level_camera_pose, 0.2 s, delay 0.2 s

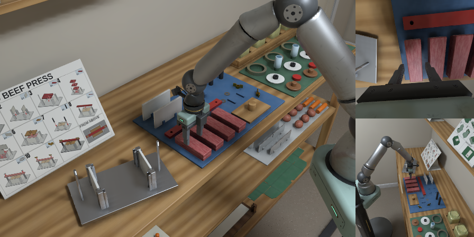R 45 825 915, 0 100 0, 70 0 72, 55. Base. Camera 892, -1 63 78, 100 1 0
R511706479500600500570500572055 B500500500

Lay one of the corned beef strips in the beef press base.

R511713479501600499570500572055
